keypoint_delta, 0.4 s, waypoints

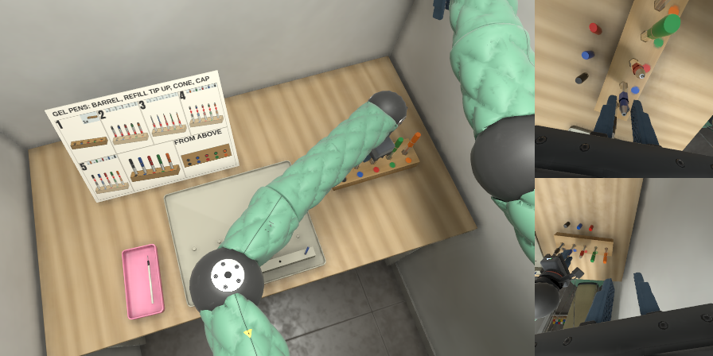R 384 655 656, 19 95 -24, 78 1 63, 30. L 254 944 447, 0 100 0, 45 -1 -90, 22. Base. Camera 1068, 0 93 37, 100 0 0

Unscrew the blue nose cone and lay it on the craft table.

R499500500 L499501499464499501537499502 B500499500
